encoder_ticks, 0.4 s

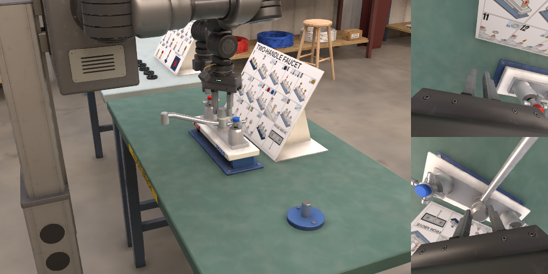R joints 88 -10 -108 88 -72 -1 146, 432 61 991, 0 0 -100, -67 74 0, 36. L joints 94 40 -120 109 -63 -6 -23, 470 302 982, 0 0 -100, 1 -100 0, 15. Torso joints 883. Base. Camera -69 -1150 1505, 31 85 -42, 94 -35 -2
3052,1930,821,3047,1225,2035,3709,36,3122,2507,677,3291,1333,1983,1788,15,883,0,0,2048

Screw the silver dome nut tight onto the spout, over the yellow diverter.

3050,1931,823,3046,1222,2033,3725,45,3123,2507,677,3291,1333,1983,1788,15,883,0,0,2048
